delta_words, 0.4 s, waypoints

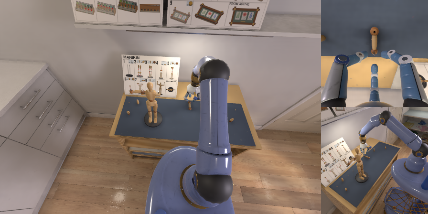R 221 725 580, 0 100 0, -84 0 54, 36, tips 0 -26 146, 22 13 146, -22 13 147. Base. Camera 790, 0 82 57, 100 0 0

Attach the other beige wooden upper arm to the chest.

R down 42 tipaway 0 close 1t500501500i500500500m500500500
